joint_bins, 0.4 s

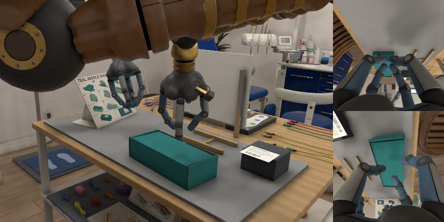R joints 37 105 -99 126 87 -65 -37, 565 -28 1002, 17 15 -97, -62 79 1, 30, tips 0 -25 179, 55 0 179, 0 25 179, -138 0 162. L joints 72 87 -92 112 107 -73 -98, 607 302 989, 0 -43 -90, 70 64 -30, 15, tips 0 17 179, 17 0 179, 0 -18 179, -17 0 179. Torso joints 299. Base. Camera -53 -642 1308, 64 71 -29, 75 -66 3

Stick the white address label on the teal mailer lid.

177 103 136 116 152 150 92 39 128 128 128 128 128 128 128 128 128 128 128 128 128 122 130 130 133 132 128 5 128 120 126 118 128 125 128 137 125 137 128 125 128 128 128 128
